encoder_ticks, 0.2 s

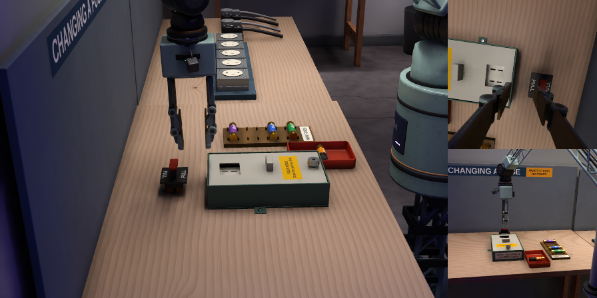R joints -31 43 87 1 52 121, 760 449 141, -2 0 -100, 100 0 -2, 52. Torso joints 227. Camera 703 1812 756, -1 -90 -43, -100 2 -2
1692,2532,3037,2057,2637,3420,52,227

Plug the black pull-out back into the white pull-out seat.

1706,2562,2982,2050,2649,3410,52,227
